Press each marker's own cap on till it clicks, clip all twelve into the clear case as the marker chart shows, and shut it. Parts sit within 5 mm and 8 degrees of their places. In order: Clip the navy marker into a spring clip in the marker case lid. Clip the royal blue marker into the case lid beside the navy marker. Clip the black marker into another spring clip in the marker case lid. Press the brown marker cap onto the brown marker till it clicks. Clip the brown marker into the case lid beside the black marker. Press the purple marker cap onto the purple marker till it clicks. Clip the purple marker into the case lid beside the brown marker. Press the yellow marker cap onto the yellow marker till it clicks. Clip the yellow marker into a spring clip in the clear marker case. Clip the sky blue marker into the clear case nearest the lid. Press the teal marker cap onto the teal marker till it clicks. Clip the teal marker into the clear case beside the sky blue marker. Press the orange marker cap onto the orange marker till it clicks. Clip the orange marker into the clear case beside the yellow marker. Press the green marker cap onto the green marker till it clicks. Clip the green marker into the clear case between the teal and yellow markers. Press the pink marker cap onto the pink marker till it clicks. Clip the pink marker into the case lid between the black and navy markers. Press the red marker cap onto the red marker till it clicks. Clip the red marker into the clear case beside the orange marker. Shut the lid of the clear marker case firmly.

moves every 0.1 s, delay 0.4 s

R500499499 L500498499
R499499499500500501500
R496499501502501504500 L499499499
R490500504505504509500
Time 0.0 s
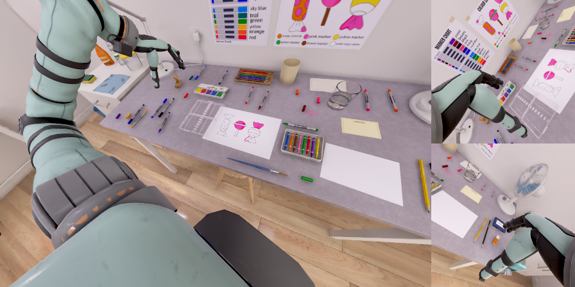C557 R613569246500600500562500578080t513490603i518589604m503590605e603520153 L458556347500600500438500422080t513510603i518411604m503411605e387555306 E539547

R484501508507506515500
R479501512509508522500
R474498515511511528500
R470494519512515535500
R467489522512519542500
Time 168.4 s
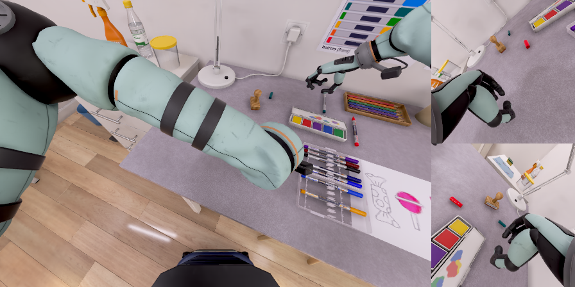C557 R582576351500600500415500552010t515523591i515556592m506537563e615532265 L521588299504600500503500400006t515474591i515447592m505464562e454520290 E500533

B502500508
B509494501
B520488499
R501502502 B526484499
B523485499
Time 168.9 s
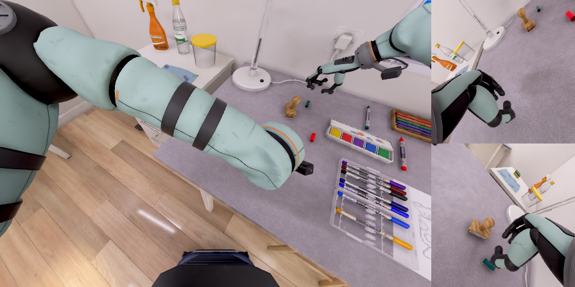C557 R582576351500600500415500552010t515523591i515556592m506537563e613532268 L522588299504600500503500400006t515474591i515447592m505464562e452520289 E500533

B512492500
hold
hold
hold
hold
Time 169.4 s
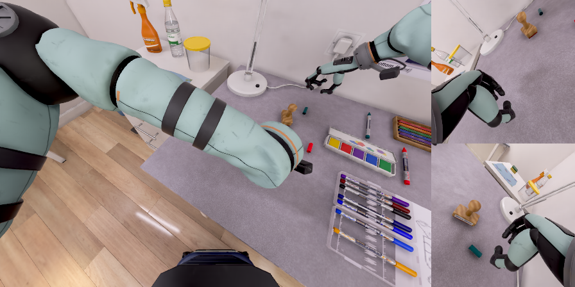C557 R582578351500600499415500552010t515523591i515556592m506537563e610532266 L521589298503600499503499400006t515474591i515447592m505464562e449519286 E500533

hold
hold
hold
hold
hold
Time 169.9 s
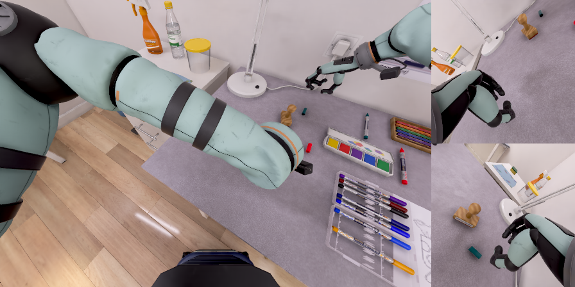C557 R582577351500600500415500552010t515523591i515556592m506537563e612532268 L521589299504600500503500400006t515474591i515447592m505464562e451520289 E500533

R501524499
R503547499500501500500
R502546498
R500534498
R499522498
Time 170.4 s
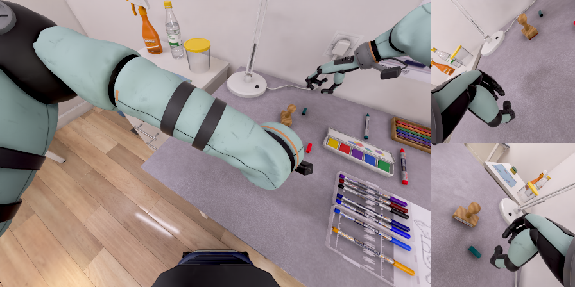C557 R582577351500600500415500552010t515523591i515556592m506537563e612532268 L521588299504600500503500400006t515474591i515447592m505464562e451520289 E500533

R499511498
R499504499
R499500499
hold
hold
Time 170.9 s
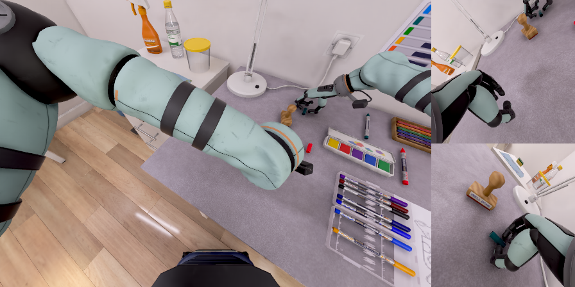C557 R583598351500600500415500553010t515523591i515556592m506537563e613542269 L521588299504600500503500400006t515474591i515447592m505464562e451520289 E500533

Rt500505500i500496501
hold
Ri500496501
Ri500495500
hold
Rt500501500i501496501
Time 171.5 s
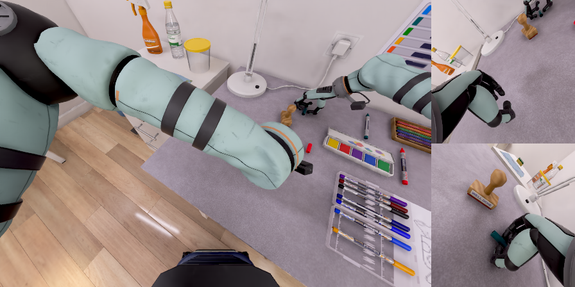C557 R583599351500600500415500553008t515525591i515554591m506537563e613543269 L521588299504600500503500400006t515474591i515447592m505464562e451520289 E500533

Rt500498500i500499500
Rt500501499i500498499m500500498
Rt501504497i501496497m500500497
Ri501496498
R499497499t501505498i501495499m500500497
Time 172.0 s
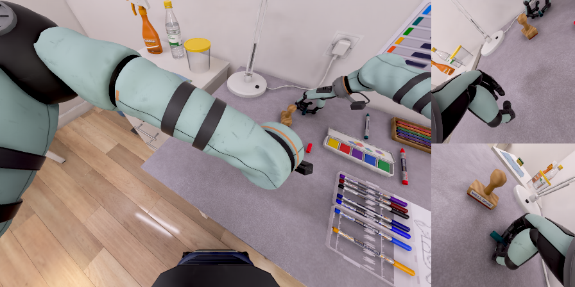C557 R583599351500600500415500553002t515528591i515549591m506537563e613543269 L521588299504600500503500400006t515474591i515447592m505464562e451520289 E500533

R499493498m500500497 L499498499
R499486498e497493503
R499478499t500505499i500495498m500500497
R498478496500507500500i501494497
R497487491500519500500
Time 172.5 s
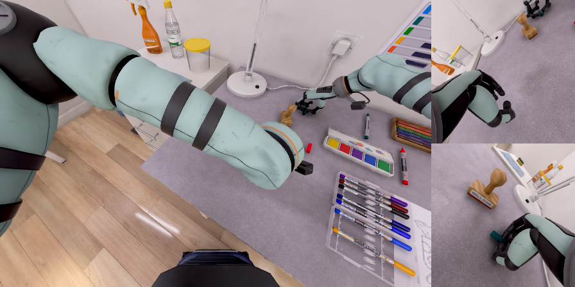C557 R583599351500600500415500553001t515528589i516548591m506537559e613543269 L521588299504600500503500400006t515474591i515447592m505464562e451520289 E500533

R496493488500528500500t501506498m500500498
R495494487500530500500
R494494487500530500500
R495494487500530501500m500501498
R495495487500530501500
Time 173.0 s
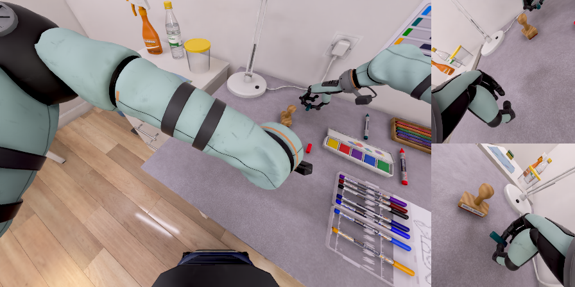C557 R583591349501600500427500569001t515528590i516548591m506537556e616537265 L521589299504600500503500400006t515474591i515447592m505464562e451520289 E500533

R495495487499530500500
R495495488500531500500
R496495488500531500500e494493504
R496494488500530500500e492491508
R495494488500531500500e491494511
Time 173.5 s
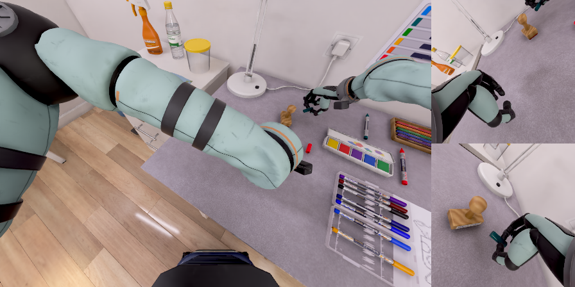C557 R580589342500600500476500597001t515528590i516548591m506538553e621527256 L521589299504600500503500400006t515474591i515447592m505464562e451520289 E500533

R495494487500531500500
R495495487500530500500
R496496490499524500500
hold
hold
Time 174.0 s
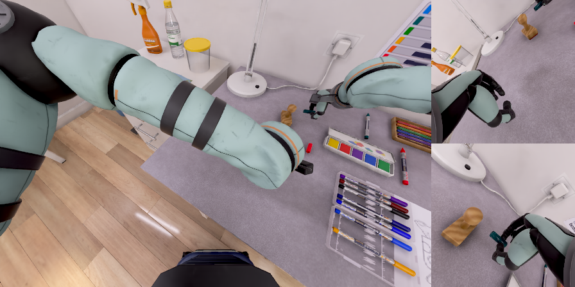C557 R578587335500600500534500594001t515528590i516548591m506538553e619523257 L521588299504600500503500400006t515474591i515447592m505464562e451520289 E500533

R499498499
hold
hold
hold
R498498499
R498498499500501500500
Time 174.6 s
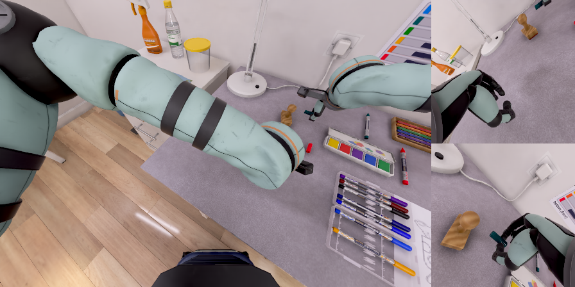C557 R577586332500600500558500582001t515528590i516548591m506538553e615521261 L521588299504600500503500400006t515474591i515447592m505464562e451520289 E500533

hold
hold
R499512499
R500525499501499499500
R500525499
R500518498
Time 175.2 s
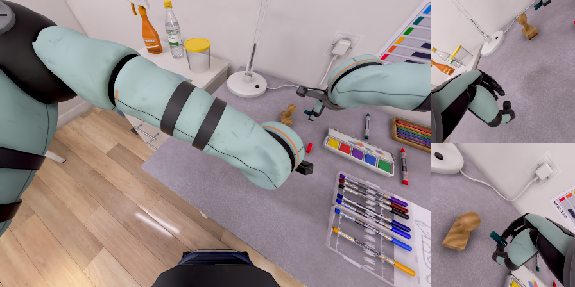C557 R577586333500600500558501581001t515528590i516548591m506538553e615521262 L521588299504600500503500400006t515474591i515447592m505464562e451520289 E500533

R499511498
R499505499
R499501499
hold
hold
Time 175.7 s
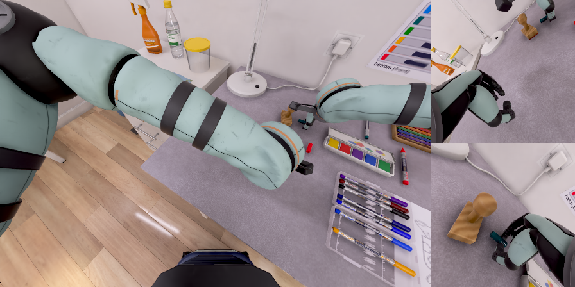C557 R577597332501600500558500582001t515528590i516548591m506538553e614525264 L521588299504600500503500400006t515474591i515447592m505464562e451520289 E500533

Rt501504499i500496498 Lt500503500i500497500
Rt500502499i500498499
Rt500499500i500501500
Rt500499500
Rt500498500i500502500
Rt500498500i500502500
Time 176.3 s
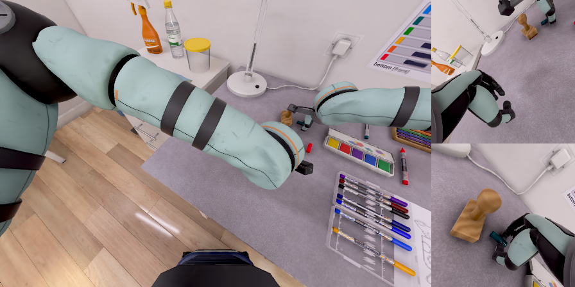C557 R577598332500600500557499582002t515528590i516548591m506538553e614526264 L521588299504600500503500400007t515475591i515446592m505464562e451520289 E500533

Rt500494501i500507500m500500501
Rt499496500i499506500m500499505
Rt500498500m500498506
Rm500499506
Rm499500505
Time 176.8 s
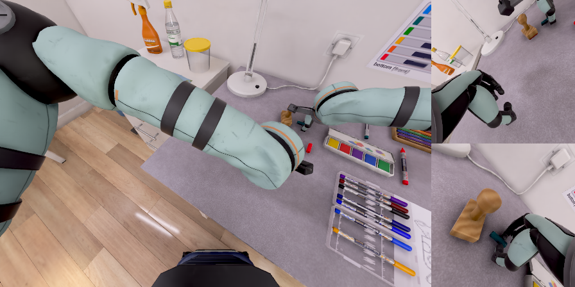C557 R577598332500600500557499582005t515526590i516550592m506538553e614526264 L521588299504600500503500400010t515477591i515444592m505464562e451520289 E500533

R499492499
R499485499m500500503
R499481499
R499481499m500500501 L496496499
R500486499 L479487502500500502500
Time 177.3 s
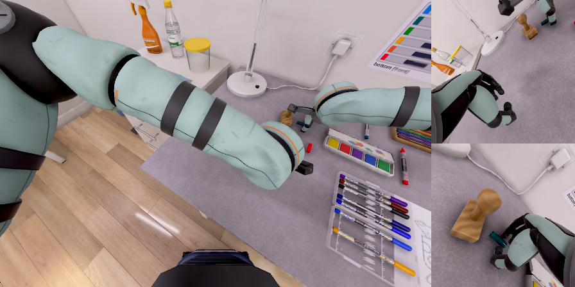C557 R577598332500600500557499582011t515523591i515556592m506536560e614526264 L521588299504600500503500400011t515477591i515444592m505464562e451520289 E500533

R499491499 L462477504500500505500
R498492499 L454472505500501506500
R499493499e497497501 L452471505500501506500
R500494499 L453471505500500506500
R500494498 L453471505500500506500e456491486
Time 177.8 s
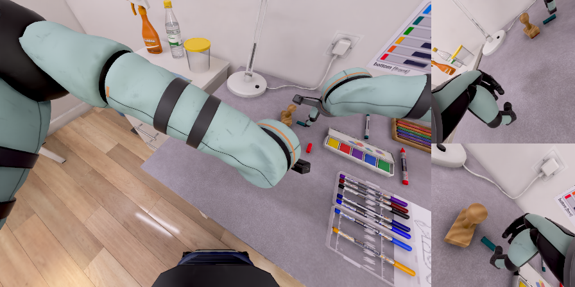C557 R577591332500600500557500582011t515523591i515556592m505536562e615523262 L517586300503600500503500400011t515477591i515444592m505464562e447518289 E500533

R499495499e497499502 L453472506500500506500
R499494500e497497502 L453472506500500506500
R499491499 L453470505500500506500
R499492498 L453470504500500507500
R499493499 L452471505500500507500
